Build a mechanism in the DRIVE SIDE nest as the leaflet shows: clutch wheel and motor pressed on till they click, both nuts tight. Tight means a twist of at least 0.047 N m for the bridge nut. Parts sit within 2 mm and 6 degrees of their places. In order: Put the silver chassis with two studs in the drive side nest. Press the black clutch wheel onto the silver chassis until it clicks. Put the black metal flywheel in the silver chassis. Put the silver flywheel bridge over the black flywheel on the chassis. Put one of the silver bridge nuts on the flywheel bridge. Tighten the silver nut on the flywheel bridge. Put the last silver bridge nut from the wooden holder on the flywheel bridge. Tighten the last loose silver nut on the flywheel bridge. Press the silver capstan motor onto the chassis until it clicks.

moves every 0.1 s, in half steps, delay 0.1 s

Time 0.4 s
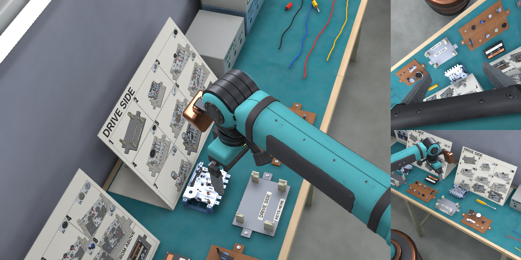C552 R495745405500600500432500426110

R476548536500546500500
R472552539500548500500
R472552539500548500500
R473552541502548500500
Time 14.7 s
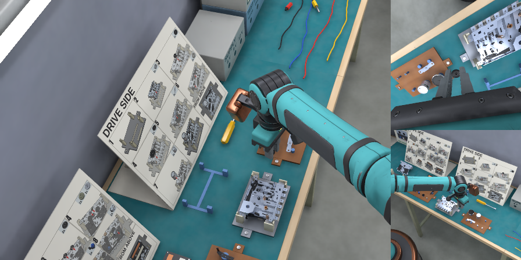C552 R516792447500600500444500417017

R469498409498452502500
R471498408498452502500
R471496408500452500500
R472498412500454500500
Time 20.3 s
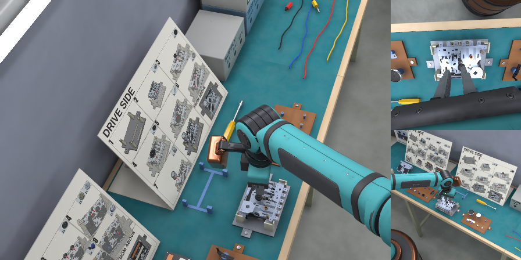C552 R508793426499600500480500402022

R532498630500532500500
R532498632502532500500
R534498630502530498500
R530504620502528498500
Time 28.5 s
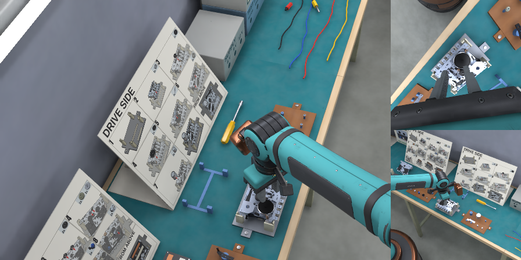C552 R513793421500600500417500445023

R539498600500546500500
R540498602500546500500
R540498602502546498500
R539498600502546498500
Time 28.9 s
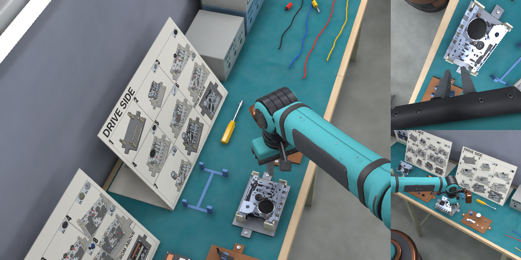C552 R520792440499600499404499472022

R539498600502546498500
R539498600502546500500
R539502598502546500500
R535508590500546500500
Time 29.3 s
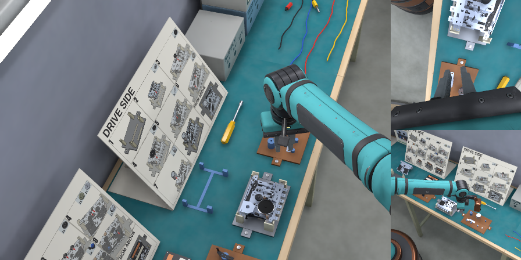C552 R525793455500600500400500495022

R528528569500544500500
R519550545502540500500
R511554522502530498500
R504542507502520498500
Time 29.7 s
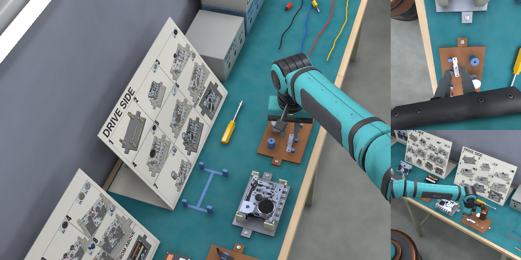C552 R530799466500600500402500521022

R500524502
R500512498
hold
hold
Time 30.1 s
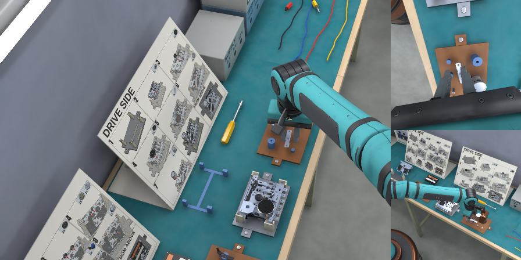C552 R530803467500600500403500525022

hold
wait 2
R500482502500502502500
R500468510500506502500
R503464530500512500500
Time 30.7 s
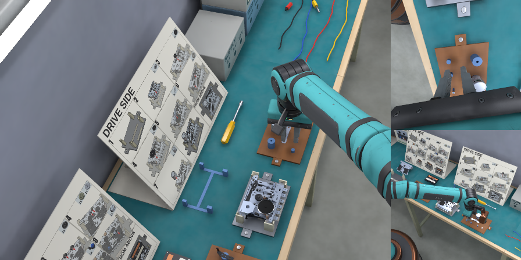C552 R530801467500600500404500526022

R502474545500516500496
R502490545500514500500
R503498532500510500500
R502500516
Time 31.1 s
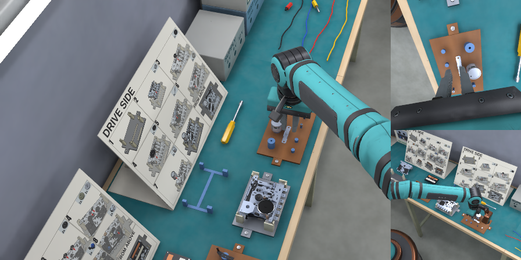C552 R530799474500600500406500534018

R501500506
hold
hold
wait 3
R502512498500502500500
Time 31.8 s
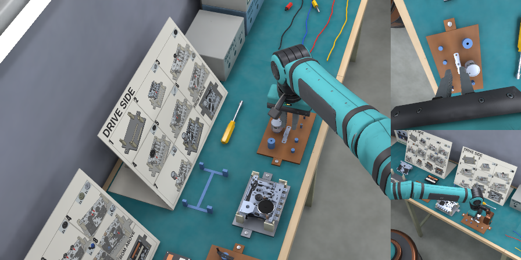C552 R530799475500600500406500535018

R502526498
R500538498
R500538498500500500483
R500530498
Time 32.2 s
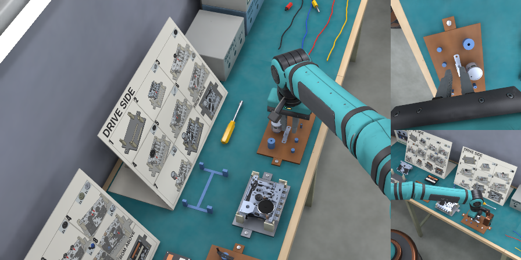C552 R530804475500600500406500535017

R502522498
hold
R500504498
R498500490
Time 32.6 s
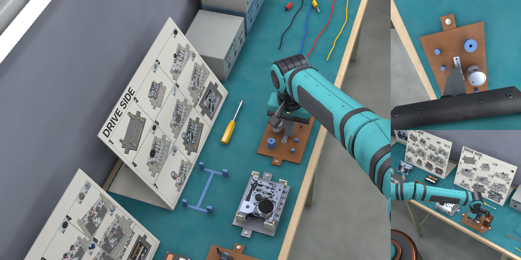C552 R531807475500600500406500535000

R494498485
R492488481
R490478484500500500521
R488472484
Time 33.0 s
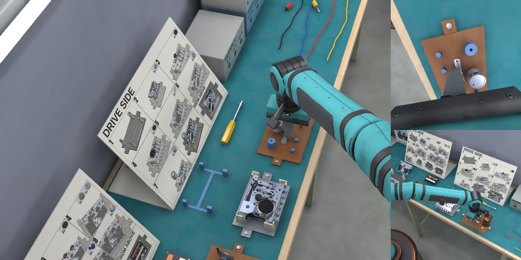C552 R529806473500600500406500535010

R484474483
R484482485
hold
hold
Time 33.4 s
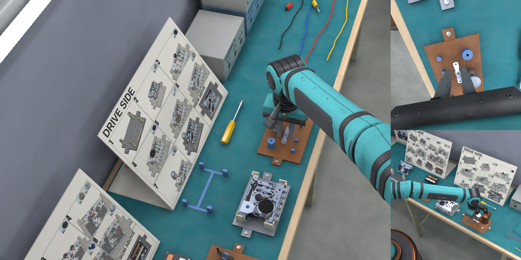C552 R527803471500600500406500535021

R499496496
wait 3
R502496502
R503496503502500500495
hold
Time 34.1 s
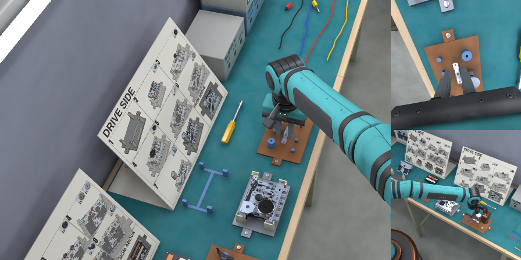C552 R527803472500600500406500535016

R500500502
R500512500
R500526498
R502532498
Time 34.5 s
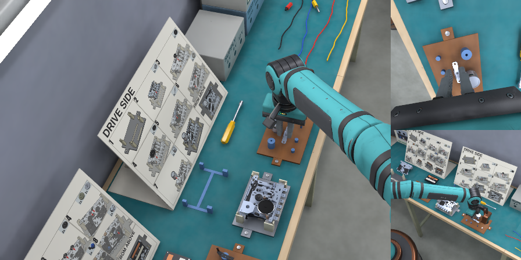C552 R527805472500600500406500535016

R502528498
R502518498
hold
hold
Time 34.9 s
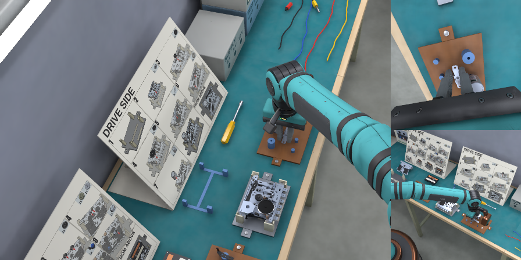C552 R527809472500600500406500535016

hold
R500496498500500500492
hold
hold
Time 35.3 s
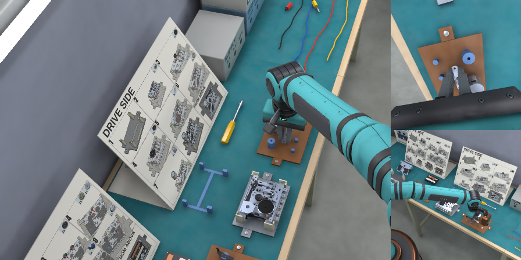C552 R527809472500600500406500535011

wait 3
R500478498
R499456494500498500500
R496422481500492502500
R491404459500484500500
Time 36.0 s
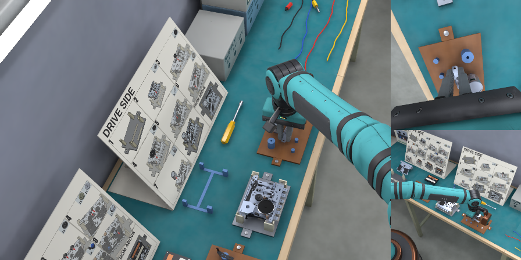C552 R527807472500600500406500535012

R481414424500478500500
R471440394500474500500
R466468370500474500500
R464484361500476500500
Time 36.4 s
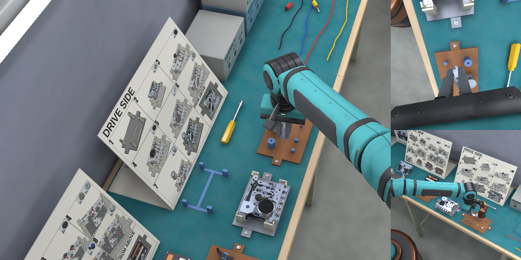C552 R524793460500600500403500523012

R463494359498476500500
R461498357498476500500
R461498357498476500500
R463498357500478502500
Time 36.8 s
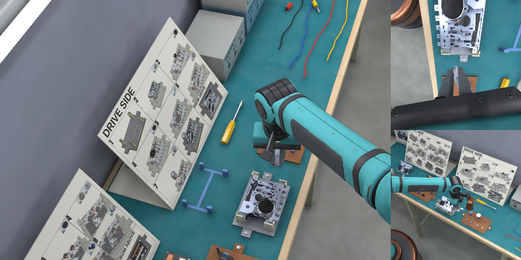C552 R519792440500600500401500511012

R465498364500478502500
R467500376498480502500
R475506409498486500500
R485514444498492500500
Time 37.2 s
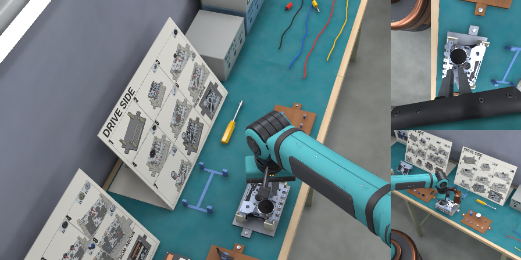C552 R512792415500600501400500497012

R494514473498496500500
hold
R501502494
hold
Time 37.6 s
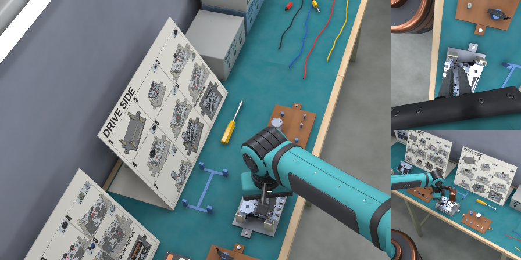C552 R511794411500600500400500494012

hold
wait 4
R500506498
R500512498
R500516498
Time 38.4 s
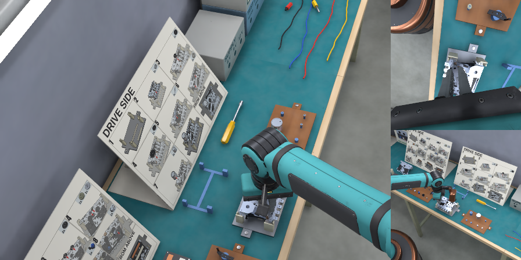C552 R511795410500600500400500494012

R502516498
R502510498
hold
hold
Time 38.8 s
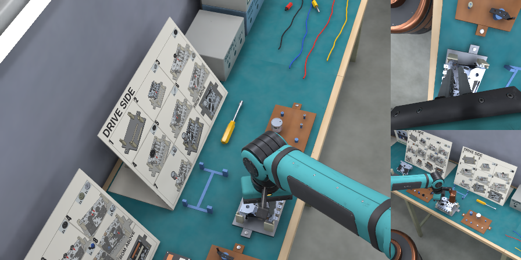C552 R511798410500600500400500494012

hold
R500498498500500500514
R500498498500500500506
hold
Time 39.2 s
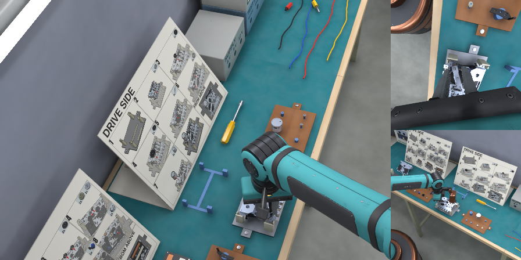C552 R511798410500600500400500494026

hold
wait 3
R503478503500498500500
R507462513
R521462546500496500500
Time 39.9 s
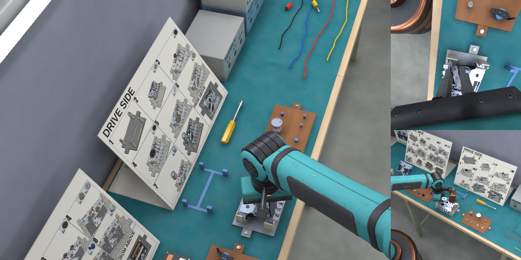C552 R510797410500600500400500494018

R537474582
R548488612500496500500
R555494623
R557498624502496500500
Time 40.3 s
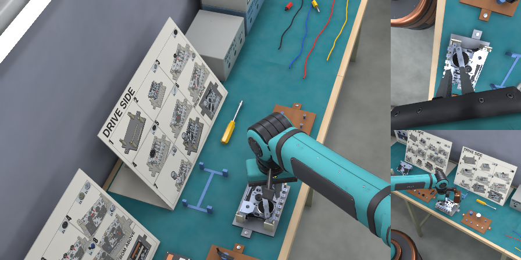C552 R515792421500600500400500492018

R558498626502496500500
R558498626502496500500
R556498627
R556498627502496500500
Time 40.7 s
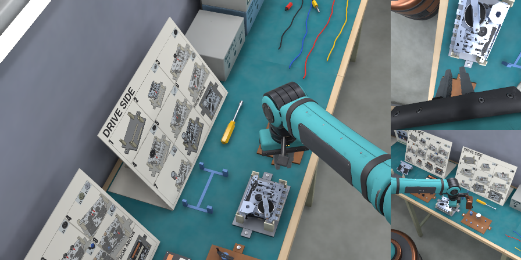C552 R524792442499600500400499490018

R556498627
R556498627502496500500
R553502625502496498500
R547520608502496498500
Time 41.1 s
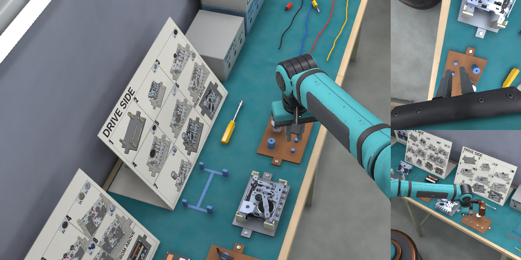C552 R533792463499600500401499488018

R538538584502496500500
R524544550502496500500
R512538524
R504524507
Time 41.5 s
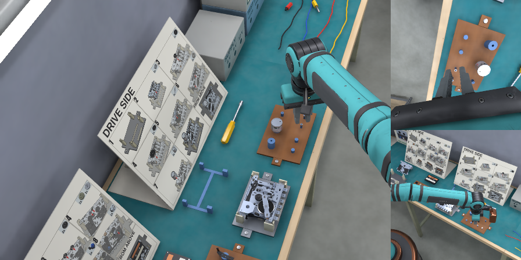C552 R540798479500600500401500486018

hold
hold
R500500498
hold
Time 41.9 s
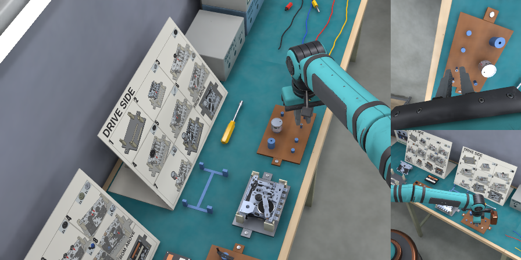C552 R540801480500600500401500485018

hold
hold
R499510496
R499522496
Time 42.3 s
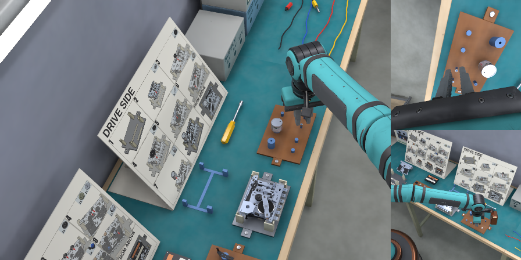C552 R540801480500600500401500485018

R499530496
R502526498
R502516498
hold
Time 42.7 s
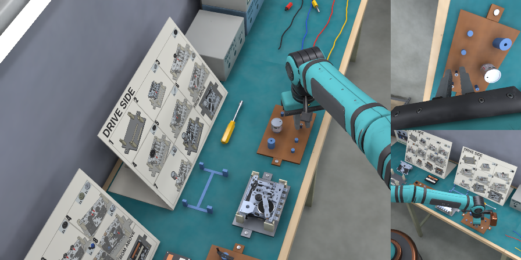C552 R540806480500600500401500485018

hold
hold
R500496498500500500489
hold
hold
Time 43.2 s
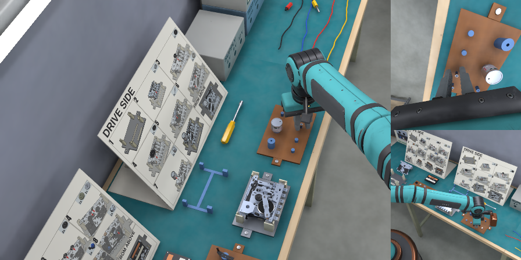C552 R540806480500600500401500485010

hold
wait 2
R499474496500496500500
R498450490500490500500
R488426468500478500500
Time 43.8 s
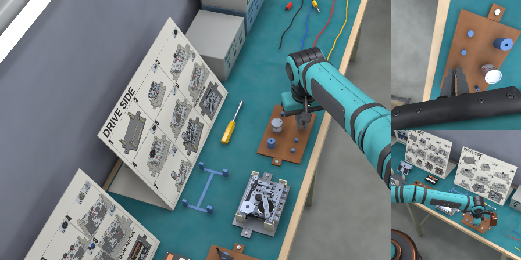C552 R540805480500600500401500484007

R478418441500466500500
R467434409500462500500
R457460385500462500500
R452482371500464500500
